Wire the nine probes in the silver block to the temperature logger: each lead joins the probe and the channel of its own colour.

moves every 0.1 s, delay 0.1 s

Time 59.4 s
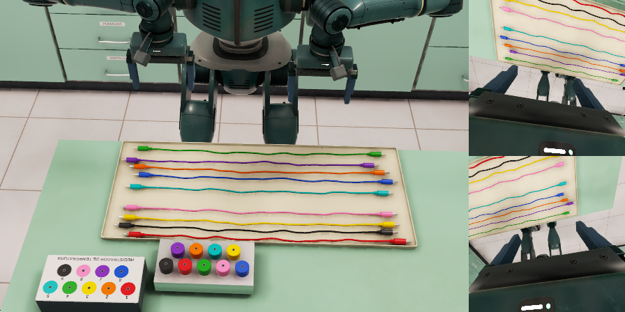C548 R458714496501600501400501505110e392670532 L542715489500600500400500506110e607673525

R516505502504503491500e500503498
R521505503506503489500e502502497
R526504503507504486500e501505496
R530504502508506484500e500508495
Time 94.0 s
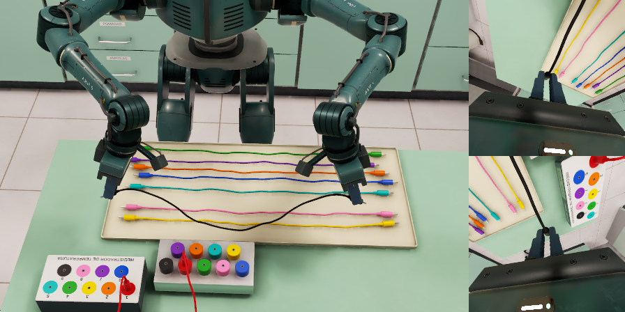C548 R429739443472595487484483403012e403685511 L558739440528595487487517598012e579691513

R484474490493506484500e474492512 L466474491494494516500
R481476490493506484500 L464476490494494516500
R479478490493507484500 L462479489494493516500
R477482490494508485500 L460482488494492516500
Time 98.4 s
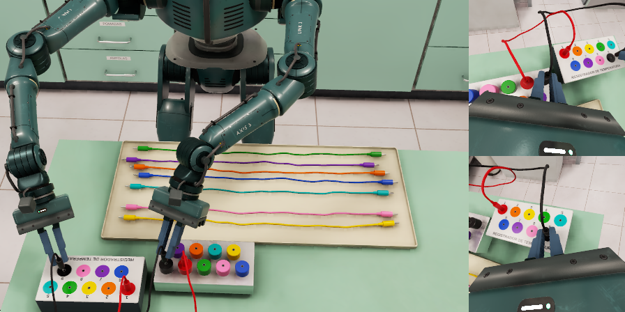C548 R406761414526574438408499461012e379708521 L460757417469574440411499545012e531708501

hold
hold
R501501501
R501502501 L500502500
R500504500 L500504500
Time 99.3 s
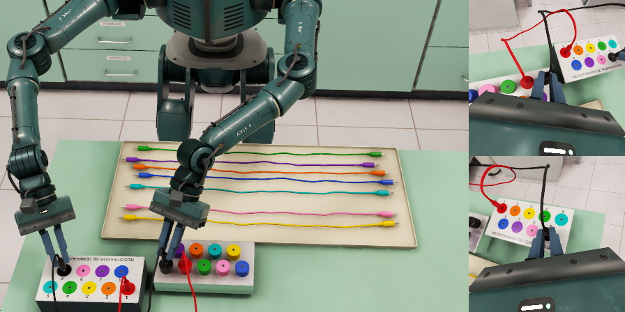C548 R406762414526574438408499461012e379709521 L460758417469574440411499545012e531709501

hold
R499508500 L500509500501500499500
R499513500 L500514501
R499516501502500501500 L500517501
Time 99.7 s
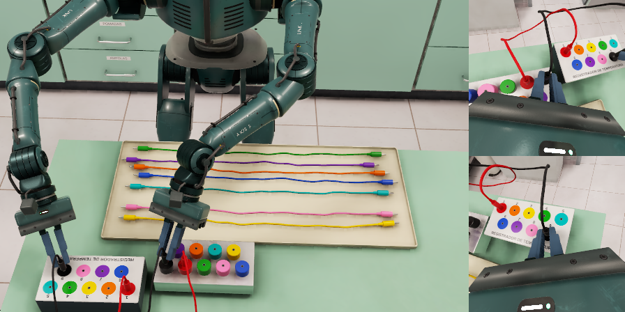C548 R406763414526574437408499460012e379710521 L460759417470574440411500545012e531709501

R499517501503500501500 L500519502503500499500
R499520501 L500521502
R499521501504500501500 L500521502
L500519502
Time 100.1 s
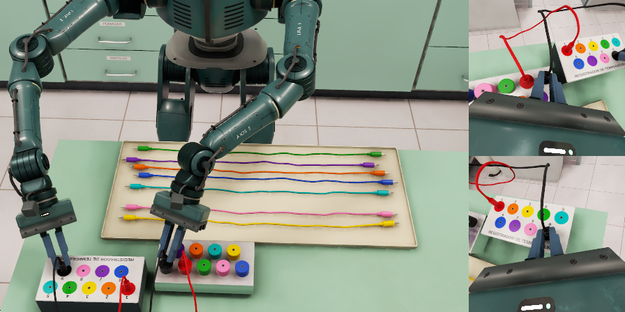C548 R406765414526573437408499461012e380711521 L460760417469573439411500545012e531711502

R498516501 L500518502
R499511501 L500512501
R499505500503499501500 L499506501503500499500
R499501500 L499501500
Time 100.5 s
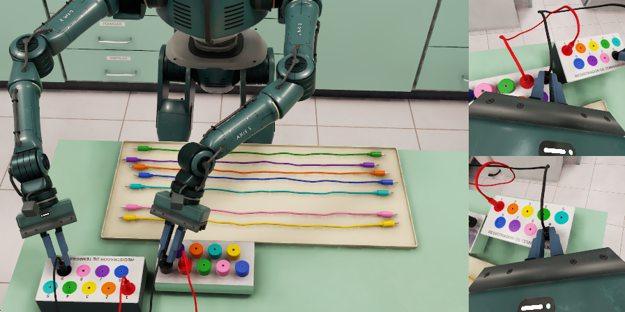C548 R406765414526574438408499461012e380711521 L460761417469573439411500545012e531711502

R499498499501500500500 L499498500501500499500
R500497499 L499497500
hold
hold
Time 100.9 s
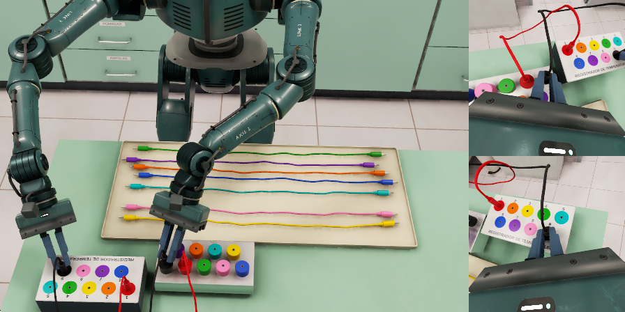C548 R406765414526575439408499460012e380711521 L460761417470574440410500545012e531711502

R499499500 L499499500
R499501500499500500510 L499501500499500501510
R500501500499500500506 L499502500499500501506
hold
R500502500
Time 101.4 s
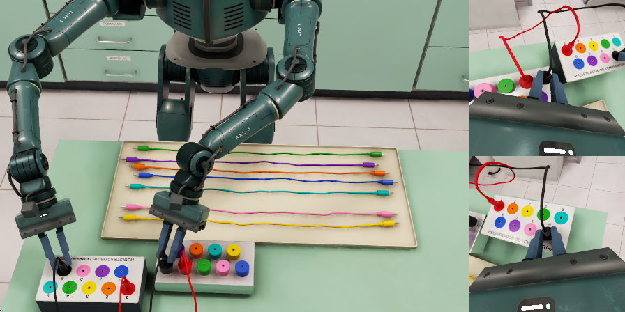C548 R406764414526574438408499460021e380711521 L460761417470574440410500545018e531711502

R499500501 L501500501
R497492508501499502500 L504492508502501498500
R493482516503498504500 L509482516503503496500
R490472525504496506500e479476515 L513472524504504494500e526475498
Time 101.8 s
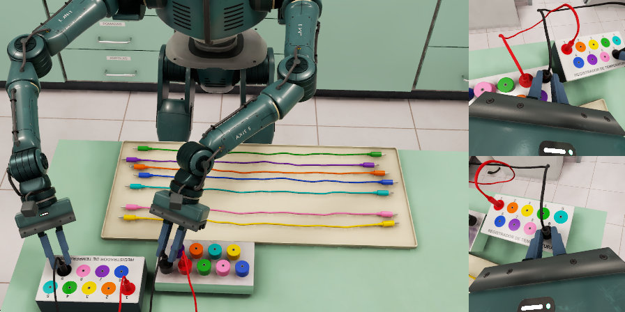C548 R405764415525575439409498460018e378710522 L460760418470575441411500545018e532710501

R489467531506495508500 L517468529505505492500
R494472531507493510500 L521471528506505491500
R501480526509492512505 L526479523506506490505
R506490520509492513500 L532488517508508488500
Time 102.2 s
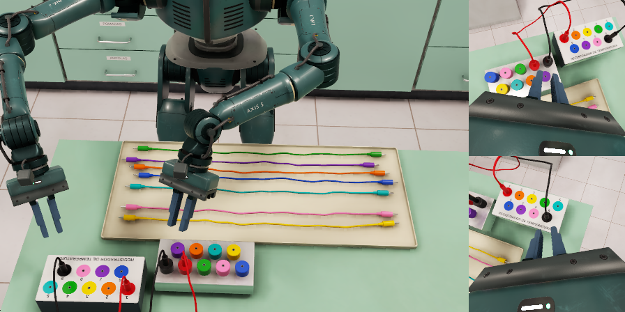C548 R402751427520582446412491453018e370700528 L468747430475581448414507551018e544699501

R510495515508492512500 L538494514509509486500
R513499512509492511500 L540499511509509486500
R514500511509492512500 L541502509509508486500e513491503
R515502510509492513500 L542504508509508486500e512492503
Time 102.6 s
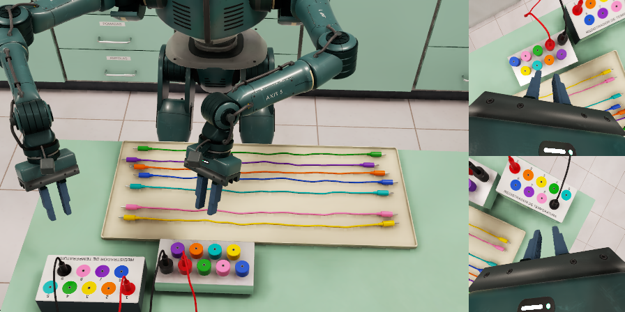C548 R405748435510591460421483441023e372694526 L483743436486590460424516563023e552695502

R516503510509491513500 L542503508509509486500e511493503
R517504510509491513500 L542504508509509486500
R516505510509492513500e523491486 L542505507509508486500
R516506510509492514500 L542506507509508485500
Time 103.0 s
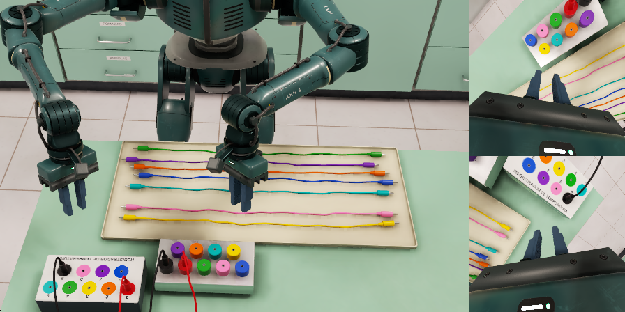C548 R412749439496596473434477429023e381691520 L502745440501596473437522575023e558692504

R516507510509491514500 L542507507508509485500
R516508510510491513500 L542509507508509486500
R516509510510492513500 L542510507509508486500
R516510510509492513500 L542511507509508486500e508500503
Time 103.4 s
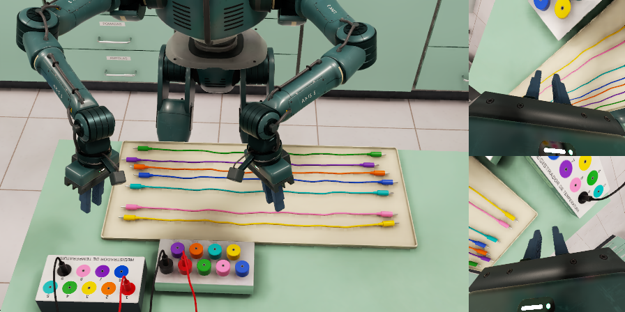C548 R419751443479597485449476418023e392689514 L520748443520597484453524585023e562691505

R516511509509491513500 L542512507508508486500e508498503
R516513509509491513500 L541513507508509486500
R516514509509491513500 L542515507509509486500
R516514509509491514500 L542517507509509486500
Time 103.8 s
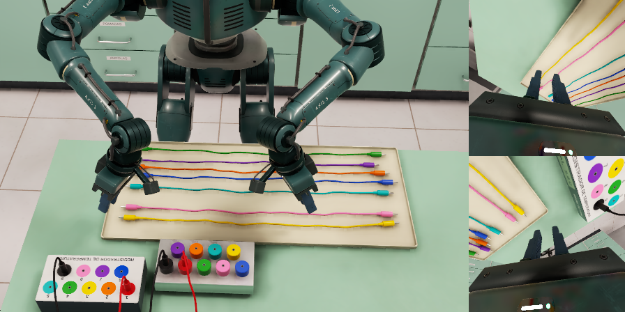C548 R426756447461592494465480409023e405691509 L539754446538592492470520593023e566692507

R516515509509492514500 L541517506508508486500
R516515509509492513500 L541517506508508486500
R516515509509491513500 L542517506508509486500
R517515508509491513500 L542517506508509486500e506505502
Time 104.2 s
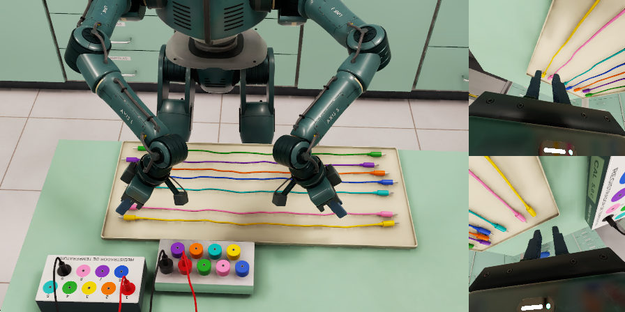C548 R433763451443582501480487403023e419696506 L557761448557582498486513598023e570695508

R516515508509492513500 L540517505508508486500
R513512507507493511500 L533513504507507489500
R510509505505495508500 L524510504505505492500
R505505502503497504500 L513505502503503495500
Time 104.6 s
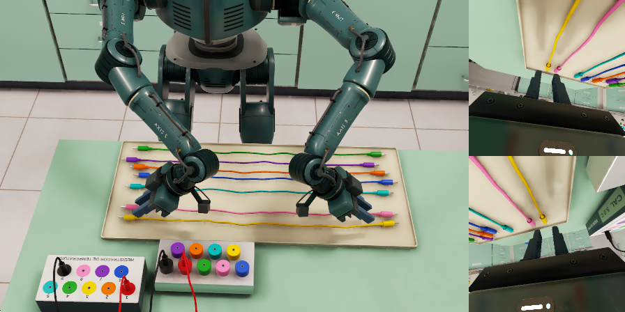C548 R440769455428570503494498400023e434705507 L574768451571570499500502600023e572698509

hold
hold
hold
R495503501500500500497 L505503501499497500495
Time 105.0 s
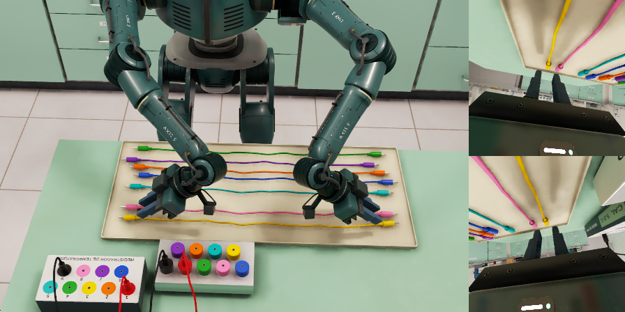C548 R441770455426567503497500400023e437707507 L578770451575567499502499600023e573699509

R489506501 L510507501499495500500
R485510500e490498499 L514510501500494500500
R484512501e489499499 L515512501500494500500
R489512501 L511512501500495500500
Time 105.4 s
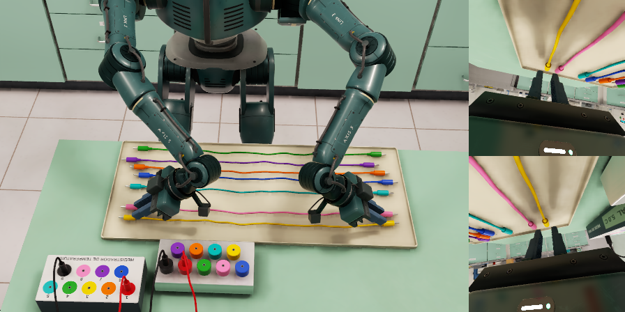C548 R437772455426567503497500400020e434706507 L582772452574567503496500600018e573701509

R494512500 L506511501
R498510499 L502509500
R499507500 L501508500
R500504500 L500505499
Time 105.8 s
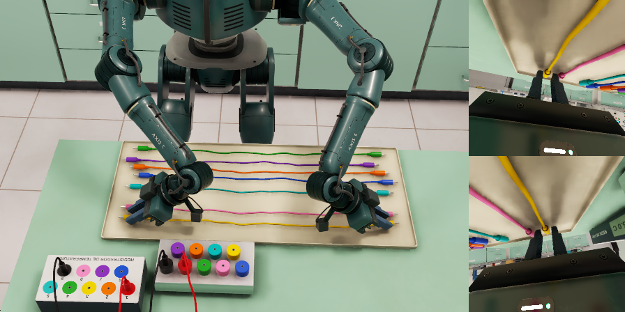C548 R434777455426567503497500400020e432709507 L585777452574567506491500600018e572705508

hold
hold
R500501500500500500480 L500502500500500501482
hold
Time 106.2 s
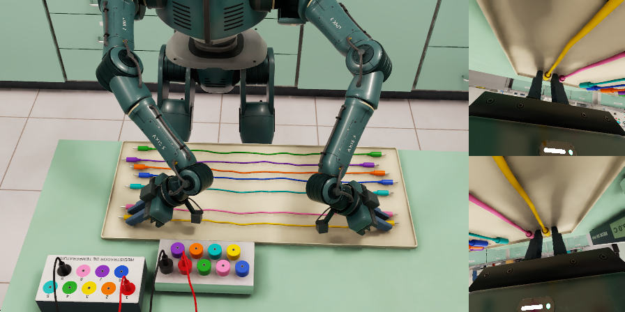C548 R434778455426567502497500400020e433710507 L585778452574566506491500600018e571706508

hold
hold
hold
hold
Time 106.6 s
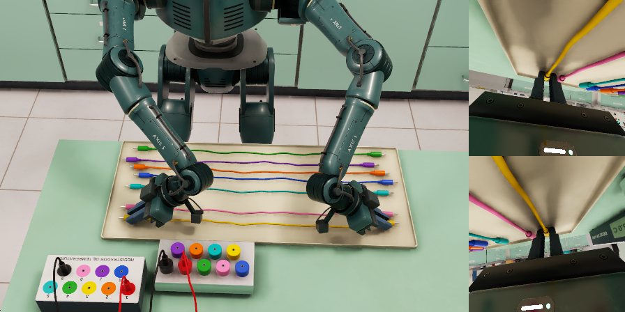C548 R434778455425567502497500400011e433709507 L585778452574567506491500600012e572706508

R503490500499500497500 L497490500499500503500
R506476500498501494500 L493477500498500506500
R507462498495502490500 L488463499496499510500
R507456495494502487500 L483457498495499513500e516472510
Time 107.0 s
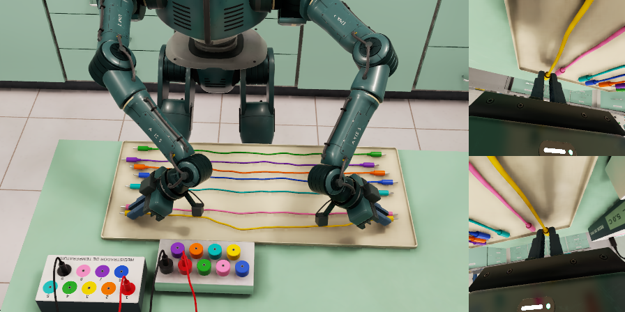C548 R436771455430571501496497400011e429705506 L583771451570572505491502600012e574702510

R504457491493503484500 L480458497494498515500e514472511
R501463489492503483500 L478463497493497516500
R499466488492504483500e473475506 L477466496493497517500
R498467487492504484500 L478467496493497517500
